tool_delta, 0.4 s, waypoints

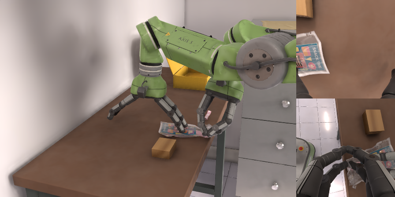R 144 366 727, -37 86 -35, -87 -19 45, 0, tips 19 -3 147, 18 6 148, -18 12 147, -18 -2 146. L -17 382 805, -10 100 -1, -96 -9 27, 126, tips 18 101 127, 18 -102 129, -18 -103 128, -18 102 129. Base. Camera 1175, -1 35 94, 100 3 0

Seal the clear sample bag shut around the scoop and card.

R499499502500500500500t500528481i500458469m500459473r500536472 L500501502499500500500t500500500i500502501m500499499r500500500 B500500500
